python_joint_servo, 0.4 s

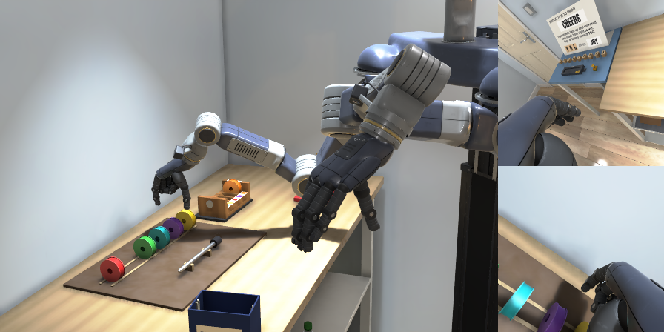R joints 52 43 -33 81 6 -84 29, 533 -504 106, 0 0 -100, 67 -74 0, 50, tips 14 2 125, 15 91 125, 6 44 74, -10 40 66, -22 39 59. L joints -18 100 69 88 -64 -97 -65, 533 360 339, 0 0 -100, -100 0 0, 96, tips 15 12 123, 21 -106 124, 4 -106 125, -13 -107 122, -28 -104 102. Torso joints 577. Base. Camera 963 1092 682, -37 -89 -28, -92 39 -3
right.servo_j([0.915, 0.748, -0.582, 1.406, 0.097, -1.464, 0.508])
right.gripper.move(0.050)
right.move_thumb(0.014, 0.002, 0.125)
right.move_index(0.015, 0.091, 0.125)
right.move_middle(0.006, 0.044, 0.074)
right.move_ring(-0.010, 0.040, 0.066)
right.move_little(-0.022, 0.039, 0.059)
left.servo_j([-0.314, 1.743, 1.202, 1.538, -1.121, -1.701, -1.129])
left.gripper.move(0.096)
left.move_thumb(0.015, 0.012, 0.123)
left.move_index(0.021, -0.106, 0.124)
left.move_middle(0.004, -0.106, 0.125)
left.move_ring(-0.013, -0.107, 0.122)
left.move_little(-0.028, -0.104, 0.102)
torso.move(0.577)
base.move(0.000, 0.000, 0.000)

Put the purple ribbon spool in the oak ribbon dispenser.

right.servo_j([0.893, 0.725, -0.589, 1.371, 0.074, -1.413, 0.534])
